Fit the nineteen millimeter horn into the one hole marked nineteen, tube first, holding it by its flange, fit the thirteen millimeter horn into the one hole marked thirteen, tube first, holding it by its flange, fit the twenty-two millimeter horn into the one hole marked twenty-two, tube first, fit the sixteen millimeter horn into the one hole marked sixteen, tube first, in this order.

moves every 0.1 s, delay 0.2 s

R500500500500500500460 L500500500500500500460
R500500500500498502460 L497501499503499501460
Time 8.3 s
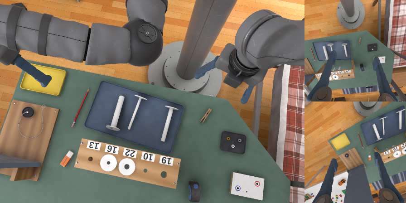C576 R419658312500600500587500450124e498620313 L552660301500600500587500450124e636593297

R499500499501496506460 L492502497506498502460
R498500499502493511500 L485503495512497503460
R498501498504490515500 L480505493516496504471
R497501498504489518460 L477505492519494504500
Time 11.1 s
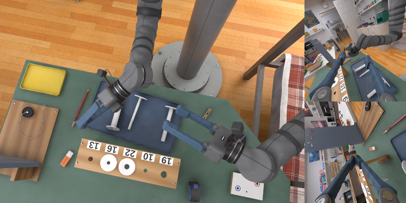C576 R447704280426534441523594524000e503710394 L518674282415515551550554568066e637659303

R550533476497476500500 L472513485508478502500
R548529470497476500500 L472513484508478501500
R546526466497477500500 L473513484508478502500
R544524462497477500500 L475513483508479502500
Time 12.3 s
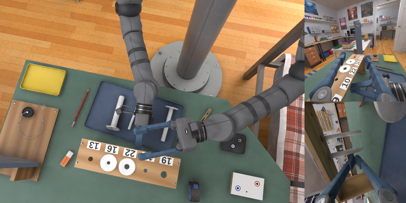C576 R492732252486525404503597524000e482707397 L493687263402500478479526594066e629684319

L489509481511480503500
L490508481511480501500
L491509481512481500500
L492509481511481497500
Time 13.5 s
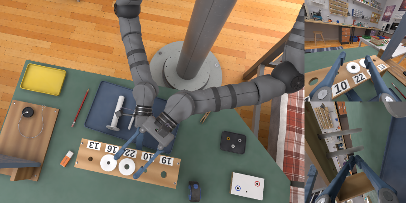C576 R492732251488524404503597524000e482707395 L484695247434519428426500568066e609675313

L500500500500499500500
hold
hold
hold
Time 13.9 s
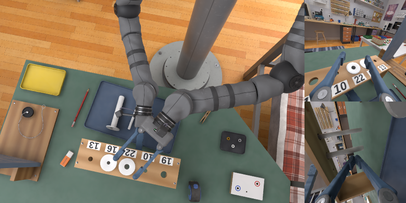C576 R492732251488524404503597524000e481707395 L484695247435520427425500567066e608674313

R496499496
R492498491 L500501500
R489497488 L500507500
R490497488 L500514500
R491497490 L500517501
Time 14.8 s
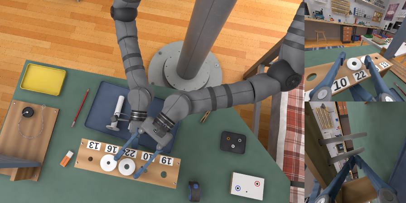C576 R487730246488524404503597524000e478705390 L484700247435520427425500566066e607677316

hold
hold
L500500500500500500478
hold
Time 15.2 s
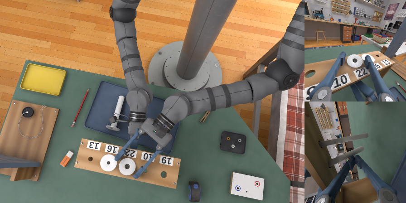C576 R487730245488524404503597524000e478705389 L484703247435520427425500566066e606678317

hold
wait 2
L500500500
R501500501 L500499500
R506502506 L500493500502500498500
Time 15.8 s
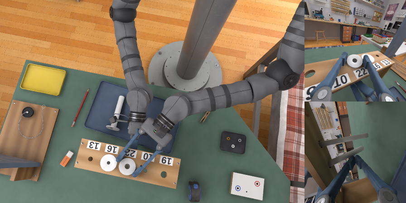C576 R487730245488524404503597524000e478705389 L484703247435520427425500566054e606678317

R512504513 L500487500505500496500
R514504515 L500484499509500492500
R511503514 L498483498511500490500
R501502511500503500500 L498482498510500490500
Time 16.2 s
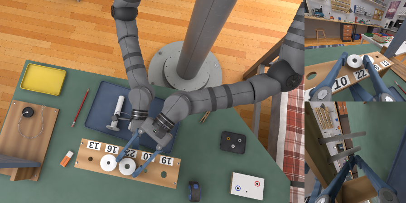C576 R489731248488524404503597524000e479705391 L484700247436524427425500566054e607676315

R491501510500506500500 L497478499508500492500
R482500510500511500500 L498469500505500495500
R477500511500515500500 L499459500
R475500509500517500500 L500453500
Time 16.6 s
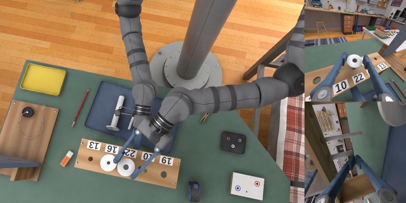C576 R489732252484524404504597524000e482707396 L484693246439539431425500566054e605666308

R475500505500516500500 L500450499
R479500498500514500500 L500451500
R485500493500512500500 L501452499e500480491
R491500490500509500500 L507460498
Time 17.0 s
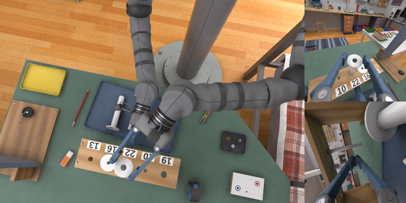C576 R480732255466524409509597523000e493709397 L483676246440541431425500566054e605657303

R495500490500506500500 L515468496
R497499493 L529481493
L542490491
L550498489
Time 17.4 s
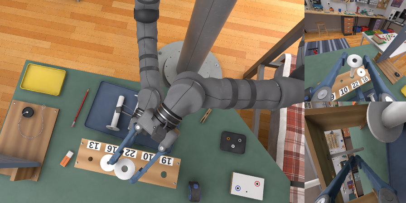C576 R477731251457524413511597521000e500709392 L487662245440541431425500566054e607651300

L552502488
L547505489
L539508491
L526511494
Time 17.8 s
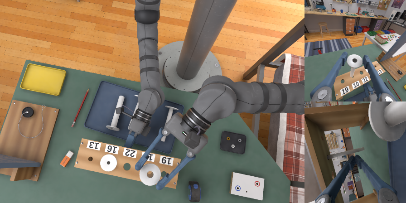C576 R476731251457524413511597521000e500709391 L505661242440540431425500566054e623651298

L514512497
L505509499
L502505500
hold
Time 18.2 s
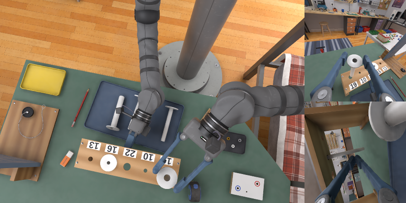C576 R476731251457524413511597521000e501709391 L514665240439541432425500566054e634652299

hold
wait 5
L499505500499500499500
L499509500
L499512500498500499500
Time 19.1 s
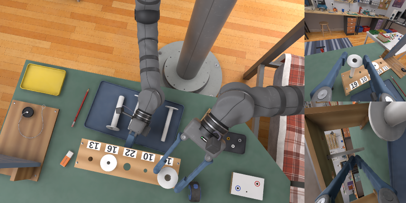C576 R477731251457524413511597521000e501709391 L514666240440541431425500566054e635652299

L500510500
L500509500
L500509500
L500512500
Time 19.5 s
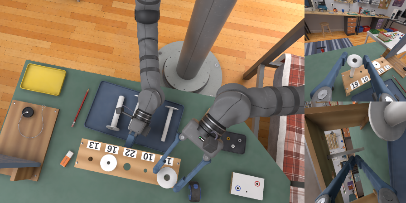C576 R477731251457524413511597521000e501709391 L514669240440540431425502566054e634654300

L500518500e500511505
L500529500e500517508
L500541500e499522511
L500548500e499525513
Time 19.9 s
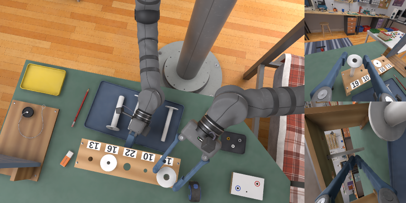C576 R477731251457524413511597521000e501709391 L514674240440540431425502566054e634657301

L500551500e498525514
L500547501e497523513
L500540501e497519512
L500530501e498514509
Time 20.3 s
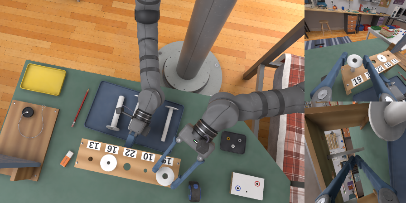C576 R477731251457524413511597521000e501709391 L514690239440540431425502566054e634665305

L500521500500500500512e498509506
L500512500e499505503
Le500502501
hold
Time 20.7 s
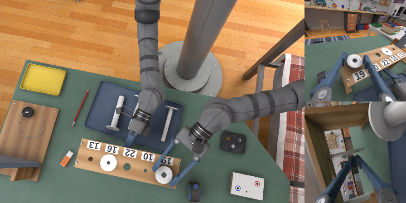C576 R477731251457524413511597521000e501709391 L514702240440540431425502566054e633671309

hold
hold
hold
hold
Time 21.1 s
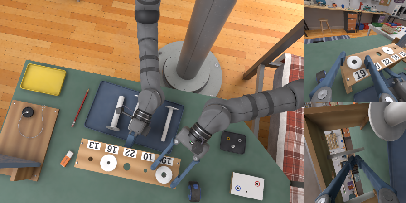C576 R477731251457524413511597521000e501709391 L514703240440540431425502566066e632671309

L498491501
L492484502500501500500
L477481505499505502500
L461485509498509504500
L447490513496513506500
L439493515495515508500
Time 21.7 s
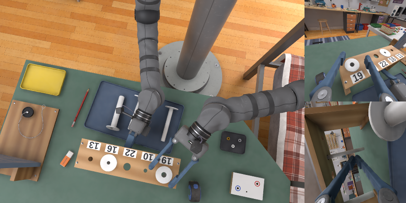C576 R477731251457524413511597521000e501709391 L510699240438539432426502568066e631669308

L437497516495516509500
L439499516495516509500
L446499514495514507500
L455500512496511506500
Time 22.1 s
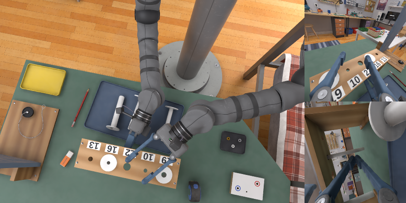C576 R477731251456524413511597521000e501709391 L490696245424530442439500579066e618668307

L466500509498507504500
L477501506499504502500
L487501504
hold
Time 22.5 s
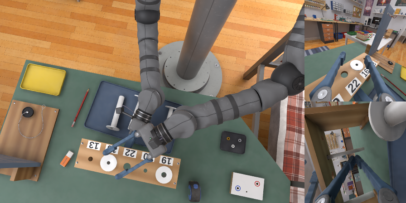C576 R477731251456524413511597521000e501709391 L472696249415521452451500587066e605669310

hold
hold
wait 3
R496499497
R491498495
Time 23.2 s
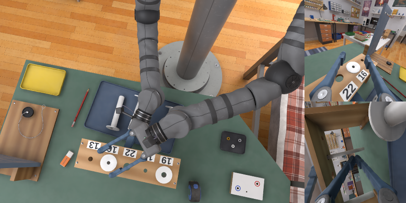C576 R477731251457524413511597521000e501709391 L469696250414520454453500588066e601669311

R487497493 L500506500
R487497493 L500512500
R488497494 L500516500
R489498495 L500515500
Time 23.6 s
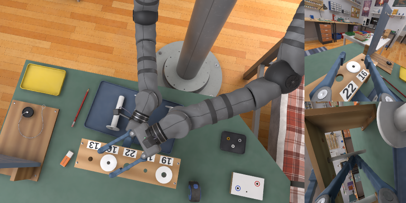C576 R473731249457524413511597521000e499709389 L469697250414520454453500588066e601669311

R493499497 L500513500
L499510500
L500506500
L500503500
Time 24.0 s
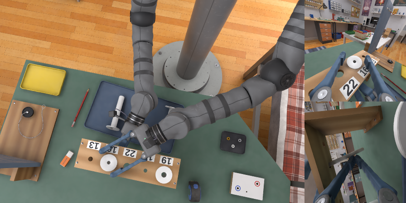C576 R470730247457524413511597521000e496708387 L469702250414520454453500588066e600672314

hold
L500500500500500500478
hold
hold
hold
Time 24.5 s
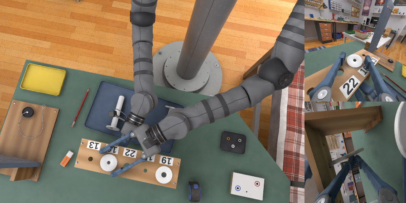C576 R470730247457524413511597521000e496708387 L469703250414520454453500588066e599673315

hold
hold
R501500500 L500499500
R508502504 L500492500501500498500
R515504508e507502507 L500485500503500494500
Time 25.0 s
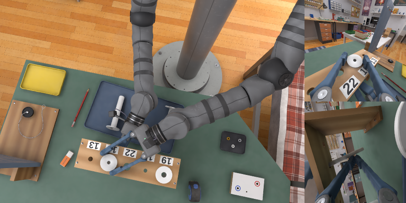C576 R470730247457524413511597521000e496708387 L469703250414520454453500588053e599673315

R518504510 L498482500506500489500e502447465
R515503508 L497483500508500486500e494429463
R509502505 L498481498507500487500e491429470
L499475498505500490500e492437478
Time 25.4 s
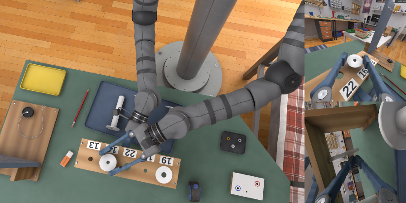C576 R474731250457524413511597521000e498709389 L468699250415526454452500588053e600665309

L500464498e497447484
L500454500502499497500e501453487
L500448500501498499500
L500446500501497499500
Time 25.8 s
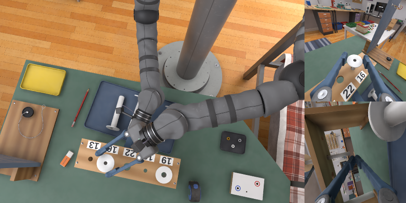C576 R476732251457524413511597521000e500709391 L468690249419539456452500588053e598643300

R500500500 L498449500500497500500
L496454501500497500500
L486466503500497500500
L476478505
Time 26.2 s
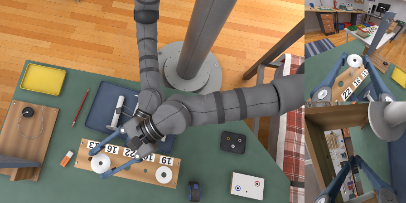C576 R476732251457524413511597521000e500709391 L468671249421541454449500586053e599627297

L467493507500498500500
L465503508499497500500
L473511506
L483513504
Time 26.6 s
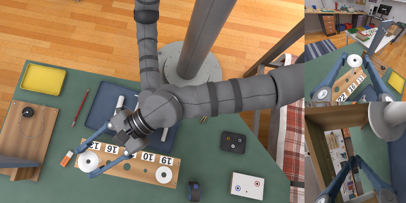C576 R476732251456524413511597521000e500709391 L460662251423541452447500585053e592620299

L493510501
hold
hold
hold
